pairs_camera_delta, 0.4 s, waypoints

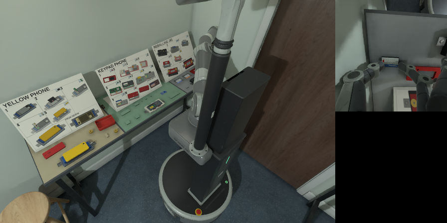R 359 -423 1566, -1 70 72, -73 48 -48, 36, tips 0 -31 176, 30 125 156, 0 29 178, -30 124 157. Base. Camera 859, 0 -70 -72

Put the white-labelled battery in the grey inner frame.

position x=+0 y=+5 z=+5 rotation rx=+0.1 ry=+0.0 rz=+0.0 grip=+1 thumb thumb_x=+0 thumb_y=+0 thumb_z=+0 index index_x=+0 index_y=+0 index_z=+1 middle middle_x=+0 middle_y=+0 middle_z=+0 ring ring_x=+0 ring_y=+0 ring_z=+0 | base forward=+0 left=+0 turn_left=+0.0
